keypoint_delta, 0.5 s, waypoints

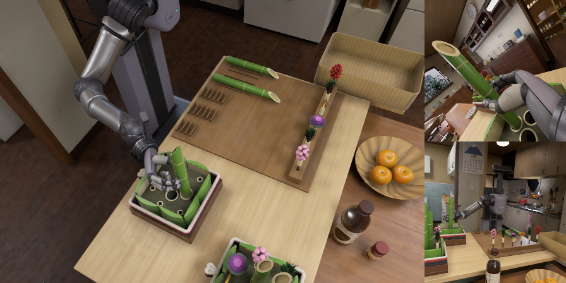R -107 678 359, 95 0 -32, -32 0 -95, 21, tips 13 22 104, 21 56 105, 6 56 105, -8 36 47. Base. Camera 851, -4 83 56, 100 4 0

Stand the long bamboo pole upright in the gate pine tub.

R500502500501500505498500497t500499500i500501500m500501500r500500500 B500500500
